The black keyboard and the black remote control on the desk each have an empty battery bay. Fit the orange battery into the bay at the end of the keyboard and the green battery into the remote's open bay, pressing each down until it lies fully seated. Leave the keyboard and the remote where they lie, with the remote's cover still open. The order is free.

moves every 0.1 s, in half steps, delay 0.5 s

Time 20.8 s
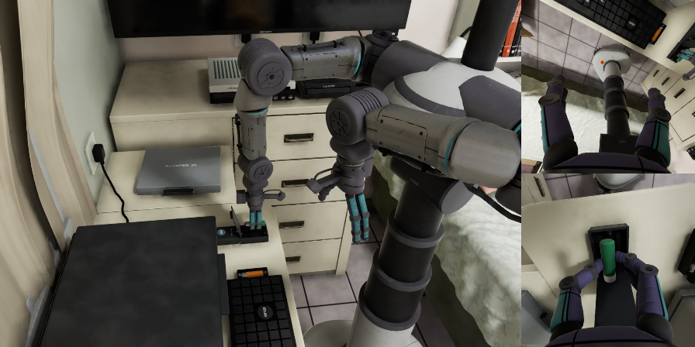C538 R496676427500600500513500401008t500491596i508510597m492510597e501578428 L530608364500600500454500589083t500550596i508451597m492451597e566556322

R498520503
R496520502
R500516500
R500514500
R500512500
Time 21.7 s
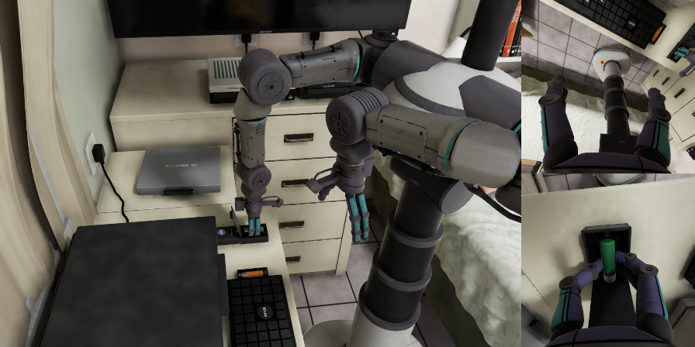C538 R496681427500600500514500401008t500491596i508510597m492510597e501583429 L530608364500600500454500589083t500550596i508451597m492451597e566556322

Rt500515492i500487494m500486494
R500502500t500505498i500495499m500495499
R500500500t500499500i500501500m500501500
R500498500
R500496500i500501500m500501500
R500486500t500499500i500501500m500501500
R502476501t500498500i500502500m500502500
R502482501i500502500
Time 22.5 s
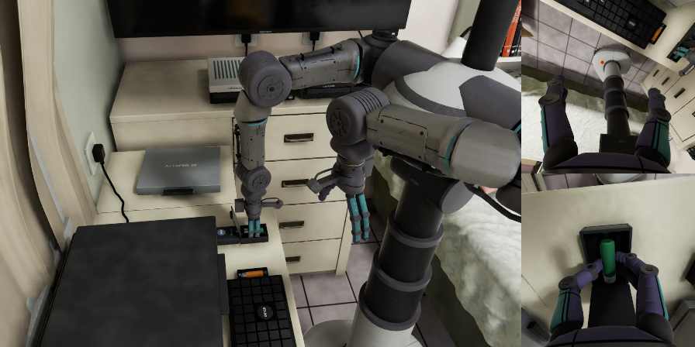C538 R496681427500600500514500401010t500490596i508511597m492511597e501583429 L530608364500600500454500589083t500550596i508451597m492451597e566556322

Rt500497500
hold
hold
Rt500506500i500494500m500494500
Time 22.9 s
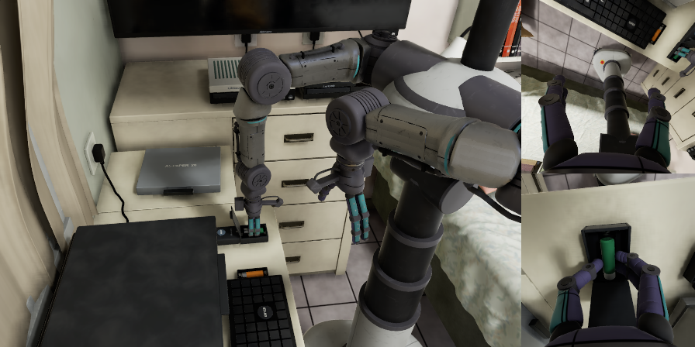C538 R496679427500600500514500401013t500488596i508513597m492513597e501580429 L530608364500600500454500589083t500550596i508451597m492451597e566556322

Rt500510499i500491499m500491499
Rt500509500i500490499m500491499
hold
Rt500502500
hold
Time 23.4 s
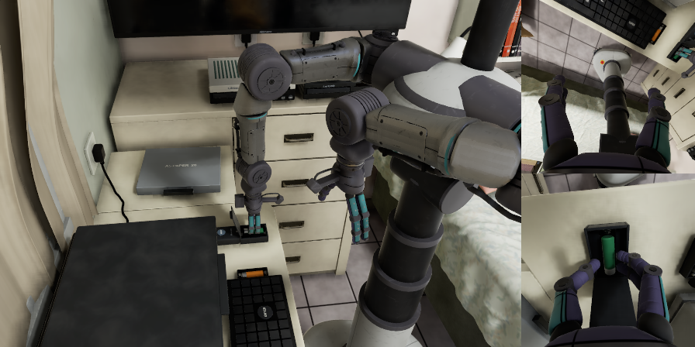C538 R496678427500600500514500401016t500486596i508514597m492513597e501580429 L530608364500600500454500589083t500550596i508451597m492451597e566556322

Rm500499500
hold
hold
R500506500
